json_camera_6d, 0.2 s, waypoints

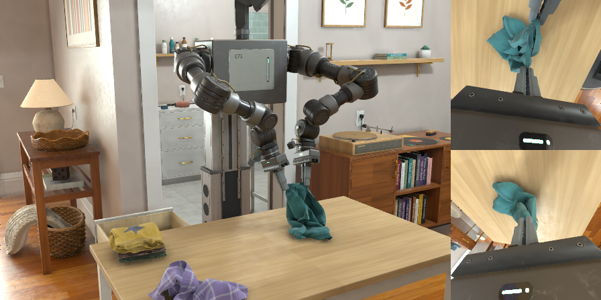R 217 136 1740, 37 93 2, -43 15 89, 4. L 303 125 1786, -6 98 -19, -43 15 89, 3. Base. Camera 1445, -1 -98 -21
{"right": {"position": [0.217, 0.136, 1.740], "rotation": [-0.819, 0.343, -0.460, -0.434, 0.153, 0.888], "gripper": 0.004}, "left": {"position": [0.303, 0.125, 1.786], "rotation": [-0.900, -0.136, -0.414, -0.431, 0.149, 0.890], "gripper": 0.003}, "base": [0.000, 0.000, 0.000]}

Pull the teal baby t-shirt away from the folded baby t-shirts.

{"right": {"position": [0.204, 0.153, 1.768], "rotation": [-0.816, 0.341, -0.467, -0.429, 0.184, 0.885], "gripper": 0.001}, "left": {"position": [0.291, 0.142, 1.814], "rotation": [-0.904, -0.128, -0.407, -0.425, 0.175, 0.888], "gripper": 0.000}, "base": [0.000, 0.000, 0.000]}
